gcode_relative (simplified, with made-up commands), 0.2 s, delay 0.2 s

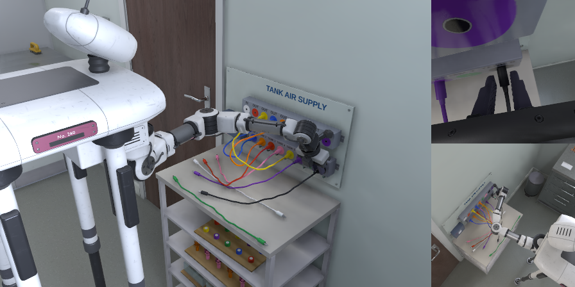R 854 -258 150, 50 -1 -86, 0 -100 1, 22. Base. Camera -256 -932 924, 59 66 -47, 75 -66 0

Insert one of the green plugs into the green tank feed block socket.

G91 G1 X-17.0 Y-0.4 Z14.4 A0.0 B0.0 C-1.5 S22.5
